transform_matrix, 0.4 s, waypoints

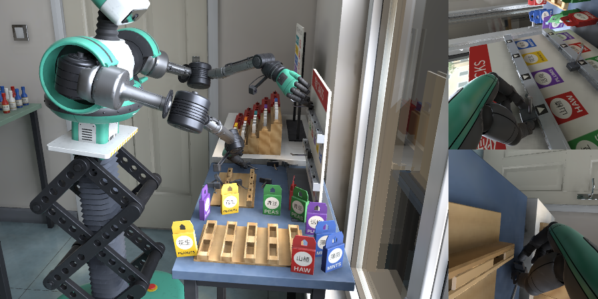R 430 238 9, 50 49 -71, -69 72 1, 7, tips 15 30 124, 16 62 126, 6 43 74, -10 41 66, -21 39 60. L 655 126 276, 83 2 -56, -2 100 1, 7, tips 15 -31 124, 15 -62 125, 7 -45 63, -10 -43 56, -22 -42 51. Base. Camera 528 -1213 583, -11 94 -33, 99 11 0
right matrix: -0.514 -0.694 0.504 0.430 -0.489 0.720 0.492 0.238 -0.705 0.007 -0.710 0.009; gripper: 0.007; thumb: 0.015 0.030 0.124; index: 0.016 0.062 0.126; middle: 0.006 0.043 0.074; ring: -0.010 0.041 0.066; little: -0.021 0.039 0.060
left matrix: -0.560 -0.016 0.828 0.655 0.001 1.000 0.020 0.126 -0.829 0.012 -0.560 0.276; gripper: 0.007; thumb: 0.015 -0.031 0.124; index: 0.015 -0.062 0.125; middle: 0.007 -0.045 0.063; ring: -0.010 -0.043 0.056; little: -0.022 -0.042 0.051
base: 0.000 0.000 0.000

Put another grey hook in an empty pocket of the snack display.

right gripper: 0.000; thumb: 0.015 0.037 0.124; index: 0.017 0.053 0.125; middle: 0.006 0.042 0.073
left matrix: -0.560 -0.016 0.828 0.655 0.001 1.000 0.020 0.125 -0.828 0.012 -0.560 0.276; gripper: 0.011; thumb: 0.014 -0.028 0.124; index: 0.015 -0.065 0.125
